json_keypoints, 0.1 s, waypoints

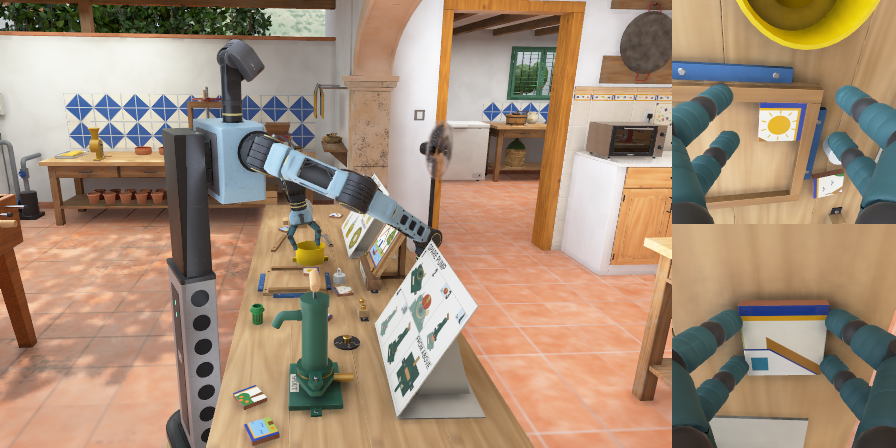R 503 -430 18, 0 0 -100, 92 -40 0, 52, tips 19 -34 131, 19 34 131, -19 34 131, -19 -34 131. L 322 35 109, 16 -6 -98, 93 -33 18, 66, tips 19 41 131, 19 -41 131, -19 -41 131, -19 41 131. Base. Camera -438 -1548 706, 47 84 -29, 87 -49 1
{"right": {"points": [503.6, -429.8, 138.0, 470.1, -415.9, 18.0, 536.4, -444.7, 18.0], "thumb": [18.6, -34.2, 130.7], "index": [18.6, 34.3, 130.8], "middle": [-18.6, 34.3, 130.9], "ring": [-18.6, -34.1, 130.8]}, "left": {"points": [302.7, 42.4, 226.8, 362.5, 20.7, 116.2, 282.4, 49.2, 101.1], "thumb": [18.6, 41.3, 131.0], "index": [18.6, -41.2, 130.9], "middle": [-18.6, -41.2, 130.9], "ring": [-18.6, 41.5, 130.8]}, "base": [0.0, 0.0, 0.000]}

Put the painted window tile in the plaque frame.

{"right": {"points": [503.3, -429.1, 151.2, 476.7, -417.8, 31.2, 529.7, -440.9, 31.2], "thumb": [18.6, -23.5, 129.2], "index": [18.6, 17.5, 127.8], "middle": [-18.6, 16.7, 127.3], "ring": [-18.6, -17.6, 127.3]}, "left": {"points": [310.8, 88.8, 229.0, 369.9, 67.5, 118.0, 290.1, 96.5, 103.4], "thumb": [18.6, 41.2, 131.0], "index": [18.6, -41.5, 130.9], "middle": [-18.6, -41.5, 130.9], "ring": [-18.6, 41.8, 130.8]}, "base": [0.1, -0.1, 0.000]}
